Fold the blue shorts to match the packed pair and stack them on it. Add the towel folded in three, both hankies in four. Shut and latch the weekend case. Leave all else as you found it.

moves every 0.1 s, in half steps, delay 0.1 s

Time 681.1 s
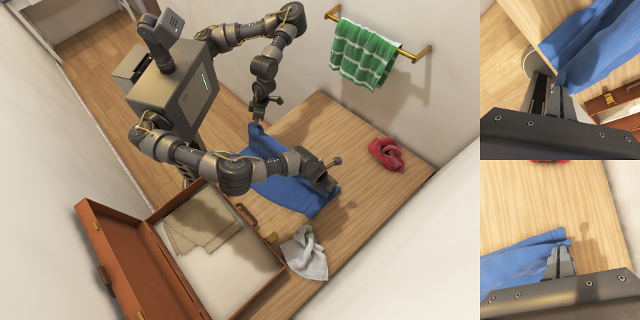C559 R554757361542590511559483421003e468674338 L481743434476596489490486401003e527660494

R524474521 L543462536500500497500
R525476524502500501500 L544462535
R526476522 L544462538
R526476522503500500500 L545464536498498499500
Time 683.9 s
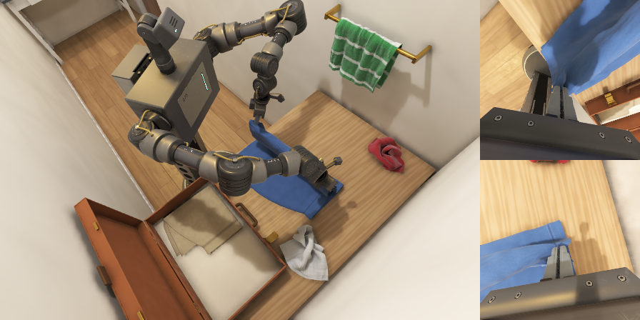C559 R553758361541590511559483421003e468674338 L482742436476596489490486401003e527659496

R482520487 L470534477
R480522486 L470534477
R482520484497500500500 L471534475e495524454
R482520484 L471534475502500501500e493522452
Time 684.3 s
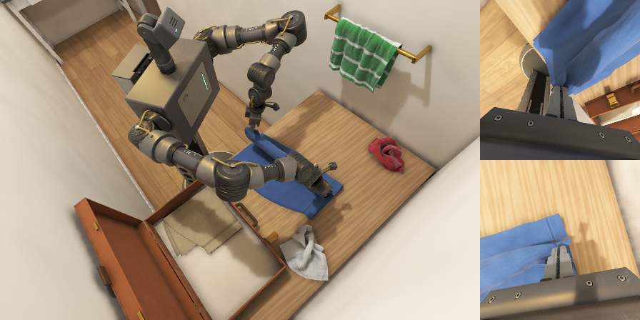C559 R549762358542590510558482421003e466675334 L476749431475596490490487401003e527665488

R482520484 L470534477
R482522484498500499500 L470534480
R480522486 L470534477499500502500
R482524484498500499500 L473534477
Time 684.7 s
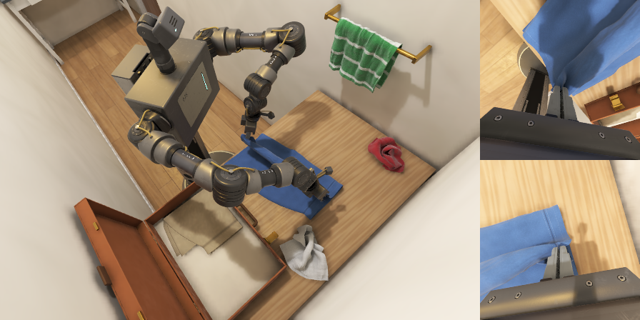C559 R546766355542590509558481421003e464677331 L470756426475596491490488401003e525670478

R482522484498502499500 L471536478502500501500
R482522484502500494500 L471536478503500500500
R480522483506500490500 L471536478504500495500
R479526482509498487500 L471536478505500494500
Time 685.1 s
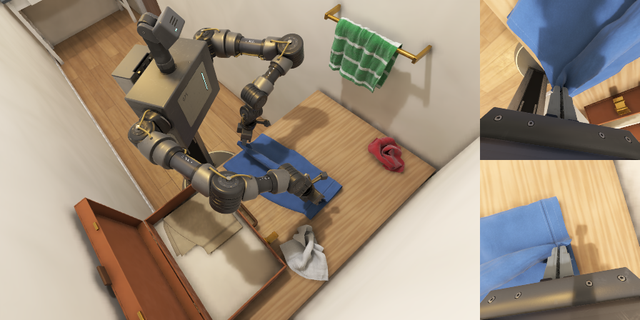C559 R542771352544589509558480421003e461679327 L464763422474596492490489401003e523677470

R480526483509498487500 L474534478505500494500
R480524486509498487500 L477532481507502495500
R483520489509498489500 L480528483504502495500
R488514490508500491500 L486522488504500495500
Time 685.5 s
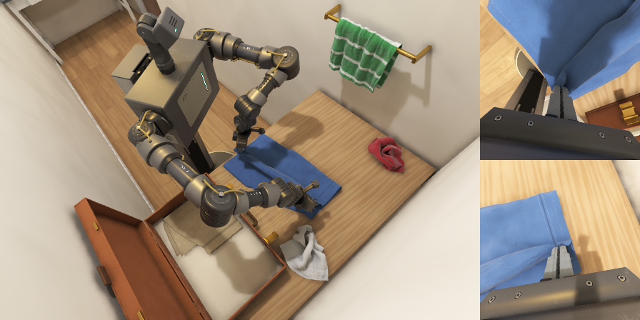C559 R538776349552584515557480420003e453685318 L459770417478597496489493401003e518682459

R491510492505500494500 L490516494
R495506496 L494508498
hold
hold
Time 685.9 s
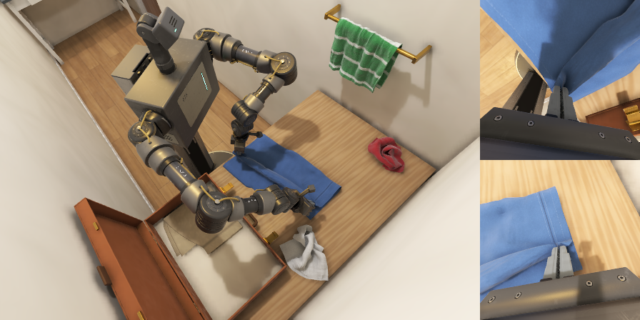C559 R537778347554582518556481420003e449688315 L458773416480598497489495401003e515684455

hold
hold
R498502499 L497504497
R497504497500500497500 L495508496
R494506495 L493514496
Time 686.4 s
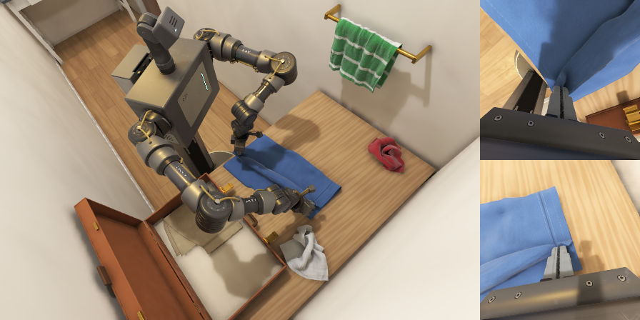C559 R537778347554582518556481420003e449688315 L457773416480598497489495401003e515684455

R492506494 L491518492
R491508492501500498500 L489522491
R488510492503500497500 L487524491
R488512492 L488524492
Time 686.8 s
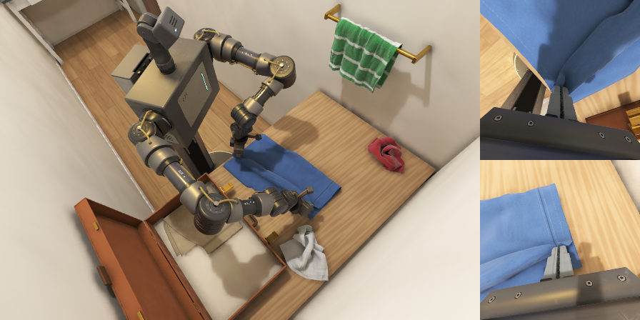C559 R535780346555581518556480420003e447690313 L456777414480598497489495401003e514687453

R492510494 L489522491
R494506495501500498500 L492516494
R495504496501500498510 L494510498500500500510
L496506499500500500509
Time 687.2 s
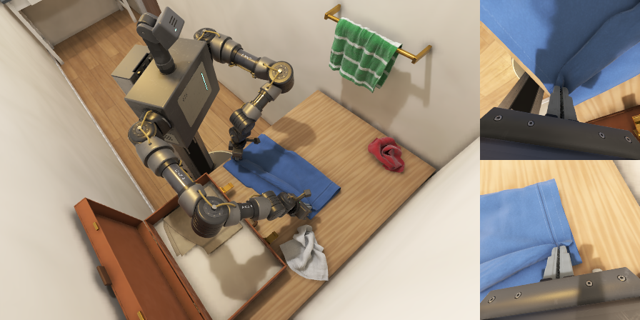C559 R533782345556580520556480419003e445691312 L454781413480598497489495401003e512691451

hold
R500500500500500500497 L500500500
hold
hold
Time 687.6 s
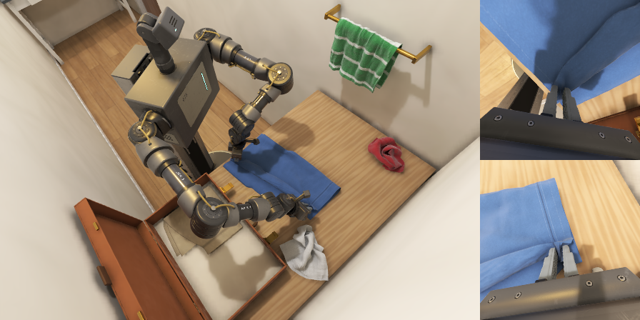C559 R533782344557580520556480419013e445692311 L453782413480598497489495401012e512692450

R500500500500500500503
hold
R500500500500500500513 L500500500500500500510
hold
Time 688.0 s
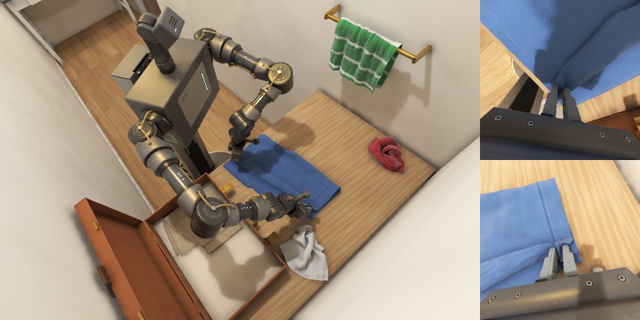C559 R533782344557580520556481419019e445692311 L453782413480598497489495401012e512692450

hold
hold
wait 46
R499498502500500500508 L500500500500500500508
hold
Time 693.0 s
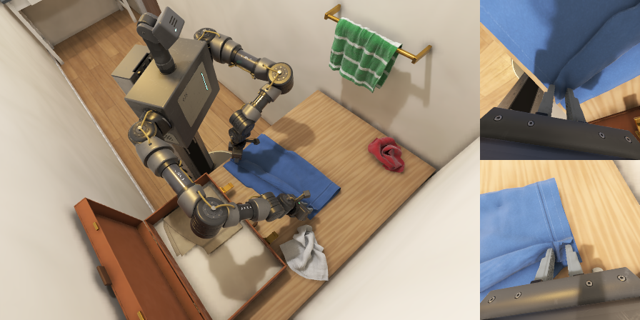C559 R533782344557580520556481419022e445692311 L453782413480598497489495401022e512692450

R500500500
hold
hold
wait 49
R498494499 L498492499e496484492
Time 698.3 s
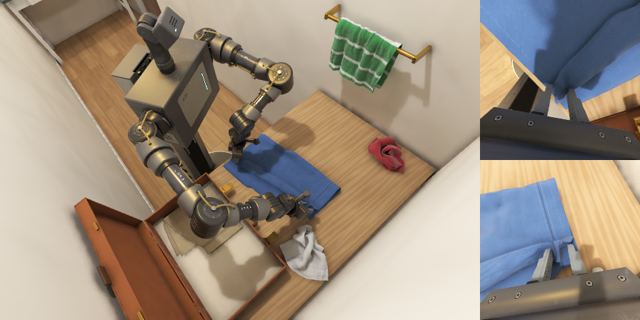C559 R533782345557580520556481419030e445692311 L453782413480598497489495401030e512692450

R495486496500500500503 L494484498500500500504e496480492
R491476492 L491472495
R487470491500500500507 L491466492500500500506
R482470490499498502500 L494462495501498498500
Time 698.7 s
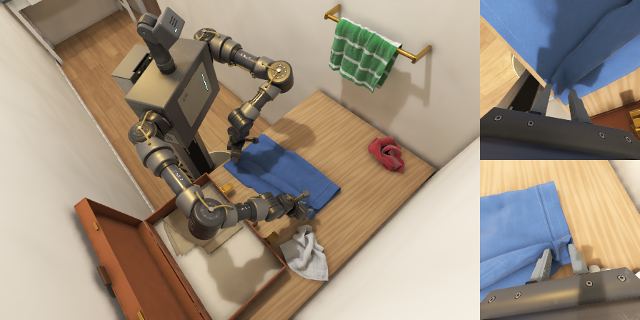C559 R532779343557580520556480419038e443690310 L452778412480598497489495401037e511689449

R479466488498500506503 L498460499501494498503
R473466488498500509500 L504460501501488498500
R470466493497500510503 L509462502501484498504
R464468496495500512500 L513464506503484497500
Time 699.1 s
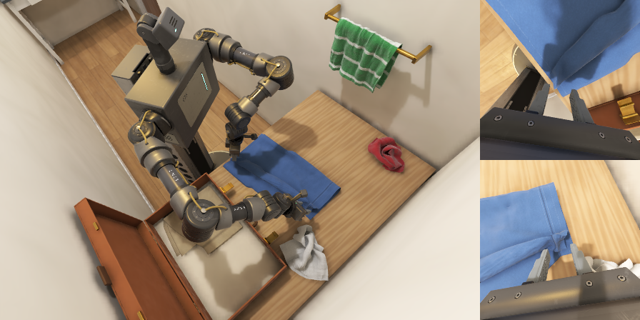C559 R527772341554582519557482420044e440684307 L452770411481598497495496400044e511683448

R460468500495500512503 L518464507501484496503
R455470504498500512500e485456493 L523466509501484496500
R452472507498498512503e487460494 L528470511501484498500
R454474508497498510500e488468495 L531476513501486498500
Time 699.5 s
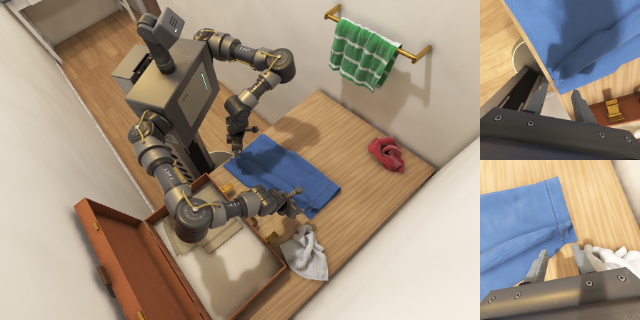C559 R519766341547586517558484420050e437677305 L456763413484599495506496400047e513677451

R460478510497500510500 L531480513501488498503
R465486510 L524486512503490497500
R476490506499500504500 L519490508
R487496502 L510496503501496498500
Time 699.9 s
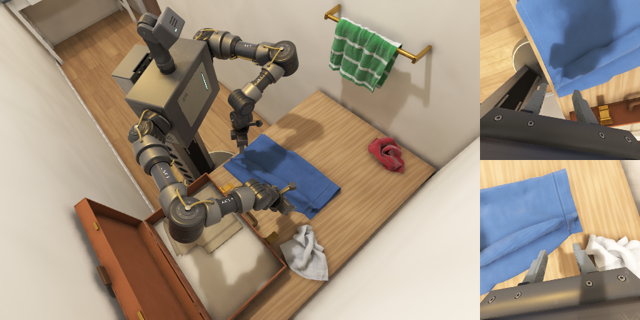C559 R511762343543589516559486420049e435672304 L462760415486599495514497401050e515673456

R494498500 L504498501500498500500
hold
hold
hold
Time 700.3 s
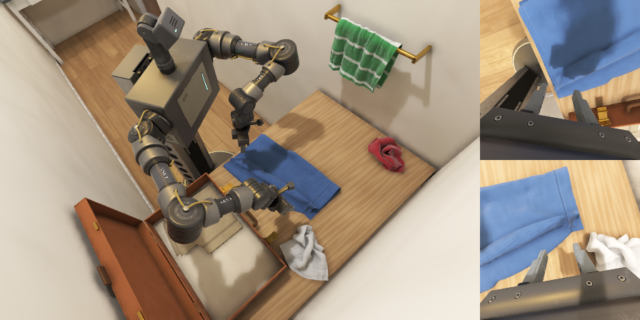C559 R510762343542589516559486420049e434671304 L463759416486599495515498401050e516672457

R508500509499500504504 L504500501500496500504
R515502516498500506512 L512502502500492500511
R526502528497498510500 L523504504499484502500
R532504533495498512510 L529504506500478503511
R539504541496498515500 L532508506499474504500
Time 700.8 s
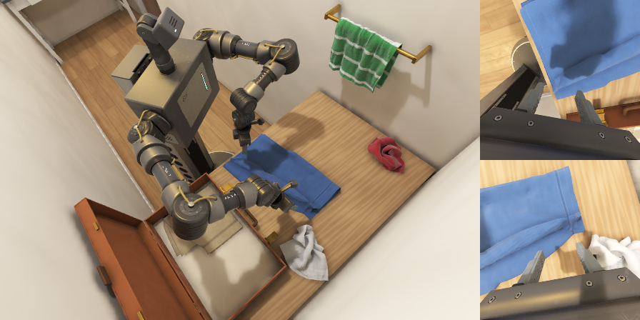C559 R512762345539591515560487421061e439670307 L464760416486599495519498402061e517673459

R540506542494500516510 L533512504500470503510
R540508542493498518500 L533516504499468502500
R537510540493498518509 L531518503499468502509
R534514534493498518500 L527522502499468504500
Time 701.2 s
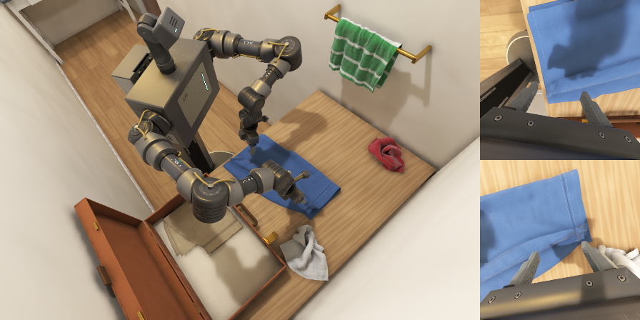C559 R521763354528595512562491422082e453669319 L471762417485599491539498408082e521676465

R531514532493498518510 L523526501499468504510
R528516529493498518500 L518528500500470503500
R524516528493498518510 L516528500499470502510e508524512
R519518524493498518500 L511530499499470502500e504522508
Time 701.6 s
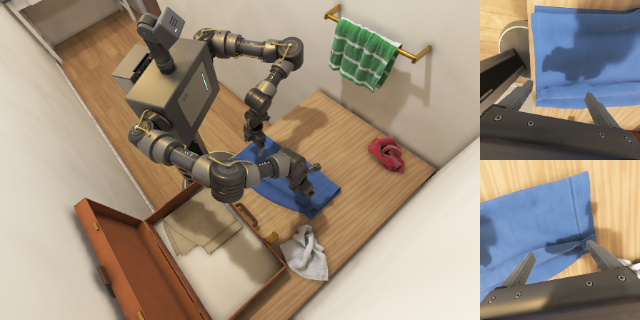C559 R527766360516598508564496423101e465670333 L476767417485598488558499419101e523681470

R516520521493498515500 L507530498497470503500
R514532517491498513500 L503538497499476504500
R512544513490496512500 L500542497497482503500
R511554509490496512500 L500546497497488503500
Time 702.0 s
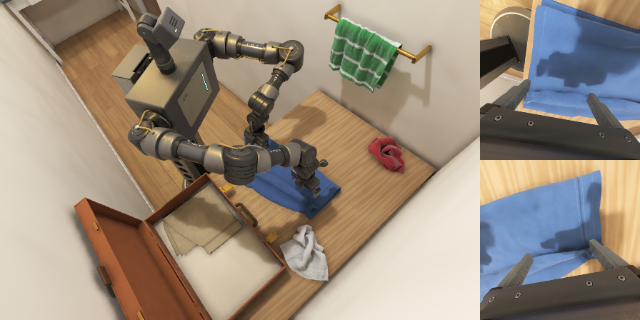C559 R531771365505600503565500424110e473674348 L478773416486598484573500432110e524687472

R508554506491496511500 L500542497497490503500
R503546505494498508500e514554551 L498534499499492502500
R500534503495498503500e508544531 L497524497499494502500
R497518497497498500500e502526507 L492512494
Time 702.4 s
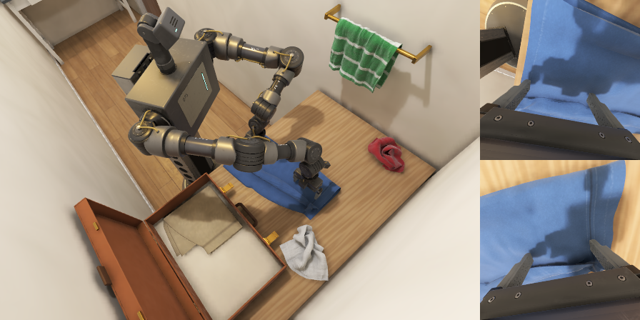C559 R532781367497600498567500426110e478685361 L478782416485597482578500438110e524695474

R492506494500496500500e498508490 L491504489499500502500
R486500488500496500500 L485500484
R482498484500494500500 L481500482497502500500
R479498482500492500500 L477500478496502502500
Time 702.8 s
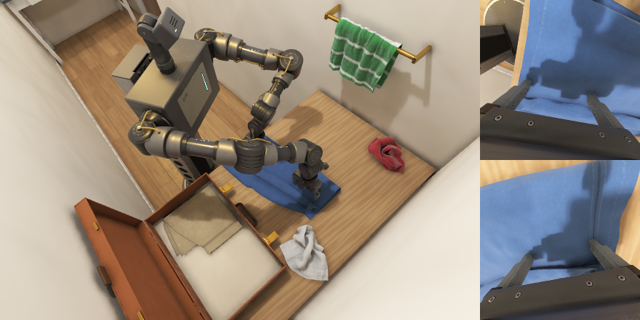C559 R531784366496600497568500427110e478688361 L476783415485597481579500439110e523697472

R476500479500492500500 L474500475
R476500479500490500500 L471500473497502503500
R474500478500490500500 L468500473
R474498478500490500500 L470500474496502502500
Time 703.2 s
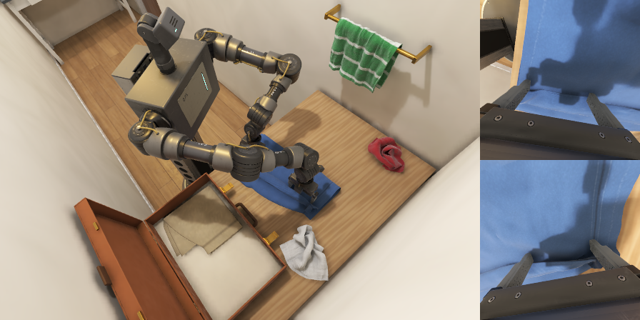C559 R527784362497600496573500431110e475685353 L471783409483596479578500438110e521698468

R474498478500492500500 L471498473496502502500
R474498478500490500500 L472498474496504502500
R475500476501490498500 L470498474497504503500
R475502476503490500500 L470500474496504505500e487502476
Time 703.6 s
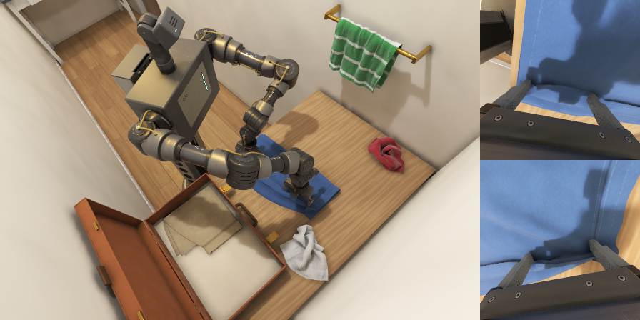C559 R521783357497600496577500437110e472683345 L465783404481596477577500436110e518700463

R475500476504490498500 L470500474496504505500e485506477
R474500478503490500500 L470500474496504502500e485508477
R477498478501490498500 L470500474496504502500e485506477
R477500478501490498500 L467500474496504505500
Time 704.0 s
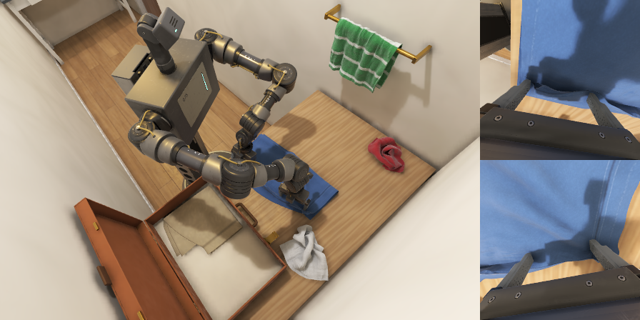C559 R516783353498600498582500442110e468681337 L459783399479595476575500434110e515701458

R475500476504490498500 L471500475496504505500
R477502478503492500500 L473500477496504505500
R481500482503492500500 L476500479496504502500
R486498488501494498500 L482500484
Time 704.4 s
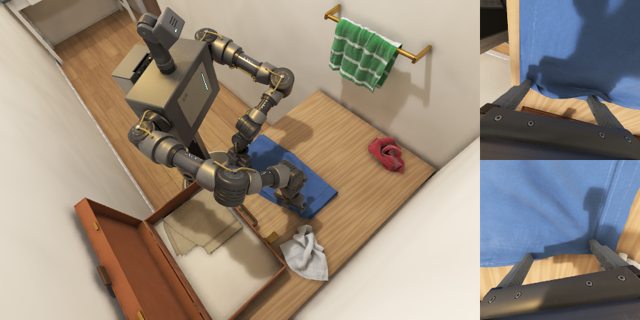C559 R512784348499600499585500448110e464680331 L453783394475593474573501432110e512703454

R489498491 L487500491
R494500495500498500500 L494500495499500502500
hold
R500500500
